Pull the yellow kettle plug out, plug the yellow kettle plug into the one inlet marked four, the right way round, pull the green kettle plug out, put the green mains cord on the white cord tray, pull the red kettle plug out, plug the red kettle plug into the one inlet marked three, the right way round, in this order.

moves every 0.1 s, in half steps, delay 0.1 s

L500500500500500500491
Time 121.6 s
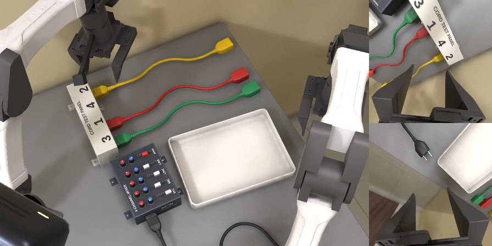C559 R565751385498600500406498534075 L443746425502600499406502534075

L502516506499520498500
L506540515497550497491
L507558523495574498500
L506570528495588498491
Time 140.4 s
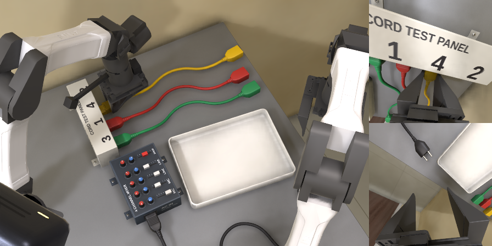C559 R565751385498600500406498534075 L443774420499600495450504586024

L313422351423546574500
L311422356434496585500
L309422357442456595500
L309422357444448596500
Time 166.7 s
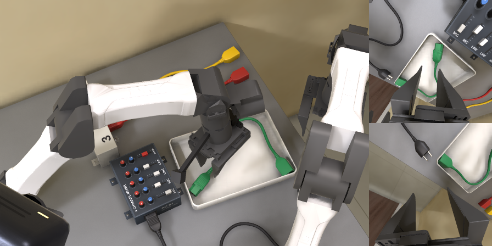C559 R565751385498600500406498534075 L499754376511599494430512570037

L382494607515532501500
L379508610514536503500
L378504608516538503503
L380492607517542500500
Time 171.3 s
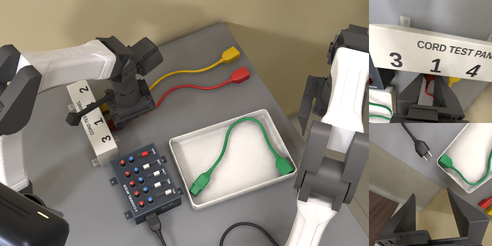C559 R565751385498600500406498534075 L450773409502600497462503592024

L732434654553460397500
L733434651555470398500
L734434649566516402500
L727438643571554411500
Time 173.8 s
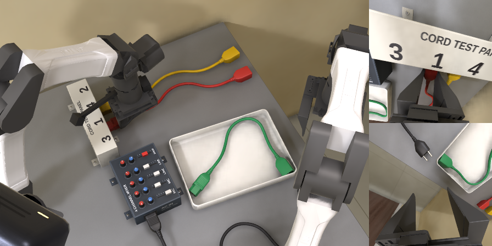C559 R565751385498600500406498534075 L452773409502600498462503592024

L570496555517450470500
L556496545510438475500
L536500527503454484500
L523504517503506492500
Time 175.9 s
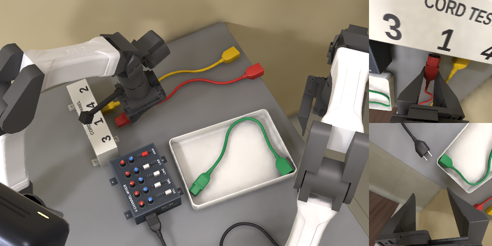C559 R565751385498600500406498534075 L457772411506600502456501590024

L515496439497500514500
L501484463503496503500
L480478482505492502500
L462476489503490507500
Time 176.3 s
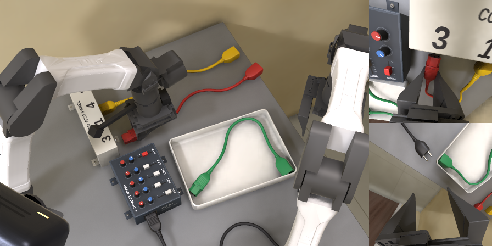C559 R565751385498600500406498534075 L461774402501600498458502591024

L460476490501490508500
hold
hold
hold
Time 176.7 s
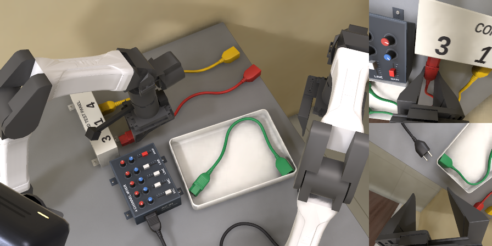C559 R565751385498600500406498534075 L459772401500600498456501590024

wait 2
L476486498
L476488498
L473488497
L470488494
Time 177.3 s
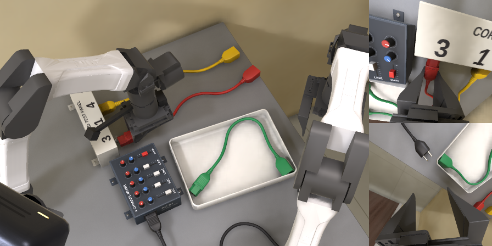C559 R565751385498600500406498534075 L458773401499600498455502589024

L470486494501494504500
L467486493500494506500
L452484486496494512500
L437484475493494520500
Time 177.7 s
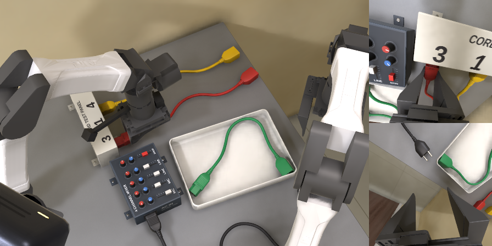C559 R565751385498600500406498534075 L456773400498600497455502589024

L436484473493496520500
L439484474493496520500
hold
hold
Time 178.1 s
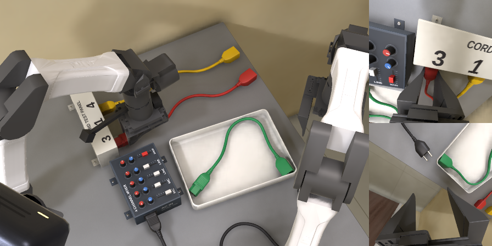C559 R565751385498600500406498534075 L455773399497600497454502589024

L371458431464518552500
L309434391440538578500
L290426376433542588500
L285422372434534591500
L288422375447490597500
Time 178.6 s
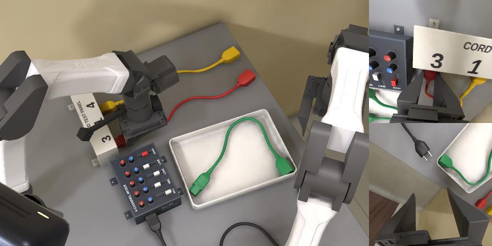C559 R565751385498600500406498534075 L453773398495600495462503593024

L288420375455454602500
L289420377458446604500
L295420377455458601500
L296420374441508593500
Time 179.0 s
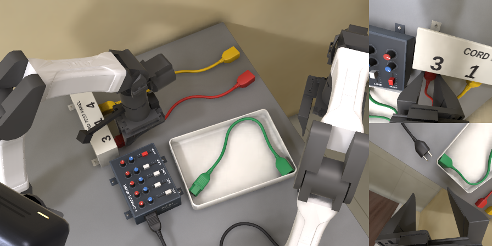C559 R565751385498600500406498534075 L452773398495600495451502587024

L295420372432544586500
L297420372429552585500
L295420372432542586500
L294420375444496594500
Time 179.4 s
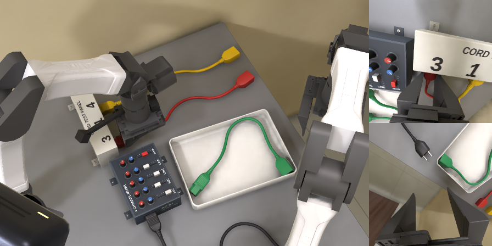C559 R565751385498600500406498534075 L452773398495600496461502592024

L294420375453456601500
L292420376455448602500
L294420375453458601500
L295420372439506594500
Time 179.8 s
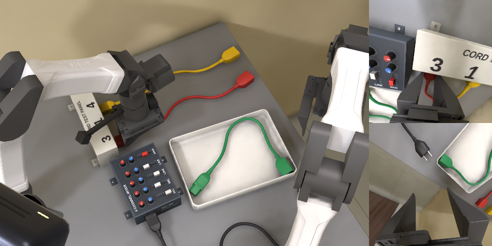C559 R565751385498600500406498534075 L451773398495600496451501587024

L297420370430544586500
L297420370428552585500
L297420370431542588500
L295420372443496597500
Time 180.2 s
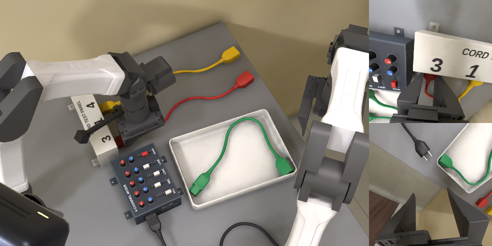C559 R565751385498600500406498534075 L451773398495600496461502592024

L294420373453456601500
L294420373454448603500
L295420372451458602500
L297418370439506594500
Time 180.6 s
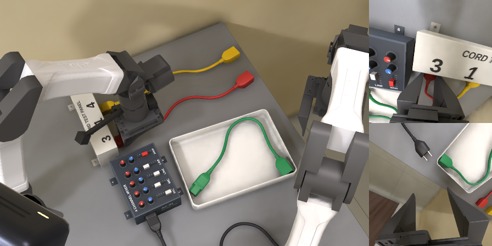C559 R565751385498600500406498534075 L451773398495600496452501588024

L296418368428542587500
L296418368428550585500
L297418370431540588500
L295418372443494597500
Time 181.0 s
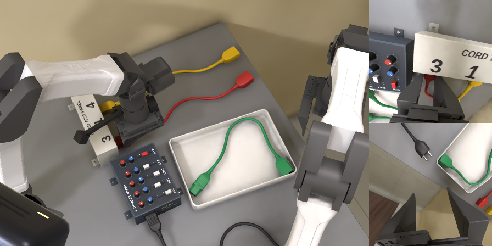C559 R565751385498600500406498534075 L451773397495600496461502592024

L294418373453456601500
L294418373454450603500
L295418372451458602500
L297418370439506594500
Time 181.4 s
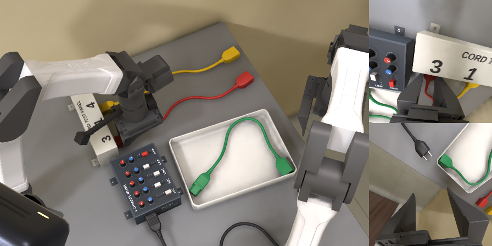C559 R565751385498600500406498534075 L451773398495600496452501588024

L297418370428542587500
L297418370428550585500
L297418370431542588500
L295418372443496597500
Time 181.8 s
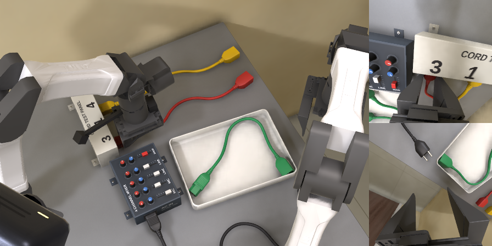C559 R565751385498600500406498534075 L451773397495600496461502592024

L295418372451456602500
L294420373454450603500
L295420372451458602500
L297420370439506594500
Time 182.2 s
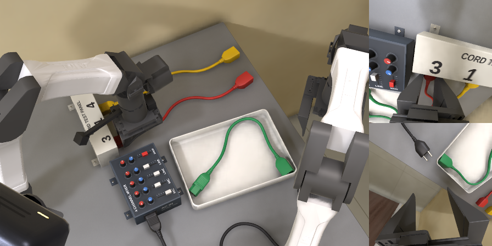C559 R565751385498600500406498534075 L450773398495600496452501588024

L297420370429542589500
L298420369428550587500
L297420370431542588500
L297420372442496595500
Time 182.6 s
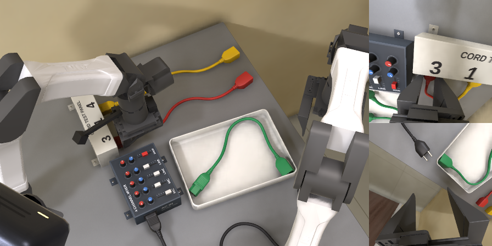C559 R565751385498600500406498534075 L451773397495600496461501592024

L296420374453456601500
L296420374454450603500
L297420372451458602500
L298420369439504594500
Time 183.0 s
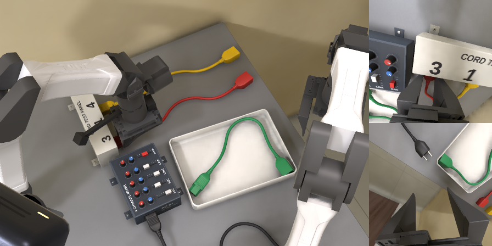C559 R565751385498600500406498534075 L450773398495600497453501588024

L308424376434536585500
L355450401451518563500
L414476436474494540500
L478488483495488508500
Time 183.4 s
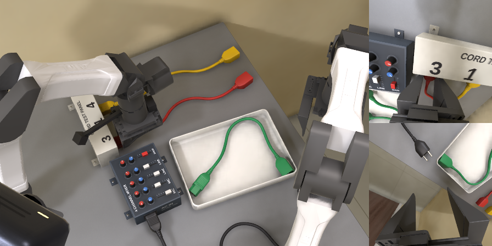C559 R565751385498600500406498534075 L452773397497600496456502590024

L531494518509496484500
L542494527513500478500
L541494529
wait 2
L522492517508500488500
L510490509505500492511
L507488506502500495500
L503480501501500497505
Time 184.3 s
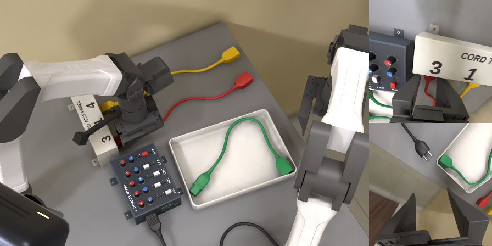C559 R565751385498600500406498534075 L453773398499600497456502590035

L499450498504502499500
L499414496505502502500
L504380499
L510358503506500500512
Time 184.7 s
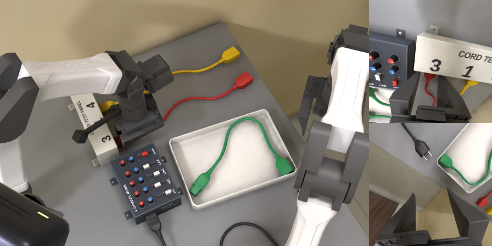C559 R565751385498600500406498534075 L453767398498600497457502590040

L511368502502500506500
L506390500497498514508
L502410499495498515500
L499434498494498517500
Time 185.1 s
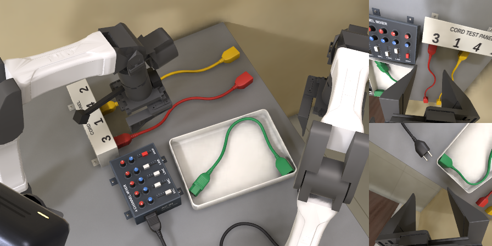C559 R565751385498600500406498534075 L459749401503600501457501591060

L489462493494498517500
hold
hold
hold
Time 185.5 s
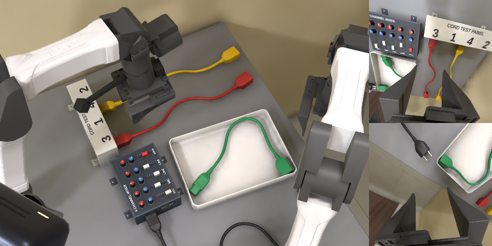C559 R565751385498600500406498534075 L459744401500600498457501590060

hold
L497500499
hold
hold
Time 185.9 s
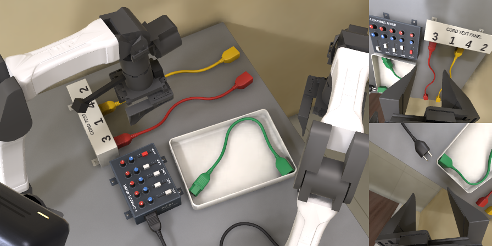C559 R565751385498600500406498534075 L458744400499600498457502590060

hold
hold
hold
hold
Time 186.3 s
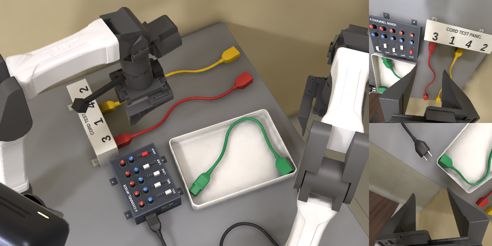C559 R565751385498600500406498534075 L458744400499600498457502590060

hold
hold
hold
hold
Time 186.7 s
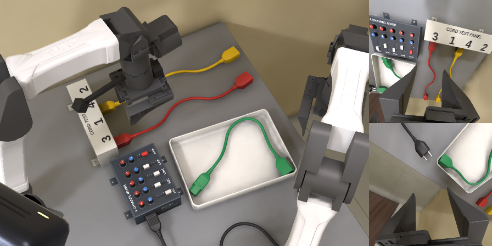C559 R565751385498600500406498534075 L458744400499600498457502590060

done
